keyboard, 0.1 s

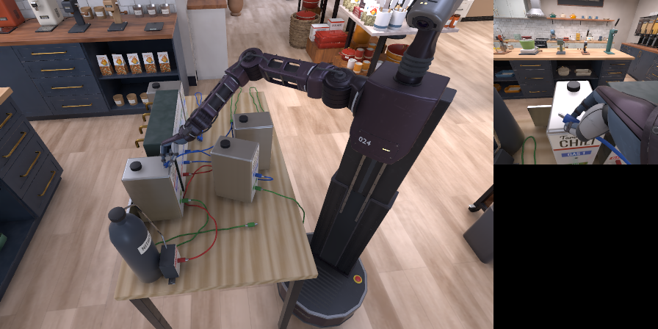R -287 683 680, -18 78 -59, -95 1 30, 3, tips 15 28 104, 13 50 106, 5 38 52, -8 36 47, -18 35 43. Base. Camera 1830, 0 71 70, 100 0 0

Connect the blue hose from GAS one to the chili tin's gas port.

> d12 f3 s1 k1 e2 l2 x3 thumb 0 1 -1 index 0 -2 -1
